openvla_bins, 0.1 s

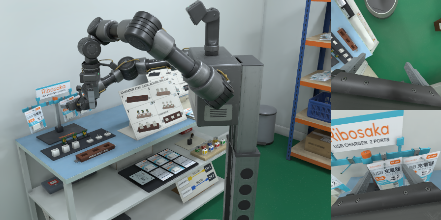R -559 -39 2014, -68 -1 73, 68 -39 63, 86. L -279 -39 1364, 2 93 38, 4 37 -93, 110. Base. Camera 1703, -2 -93 -38

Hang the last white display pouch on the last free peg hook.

128 128 128 128 128 127 191 128 128 128 128 128 128 255 128 128 128
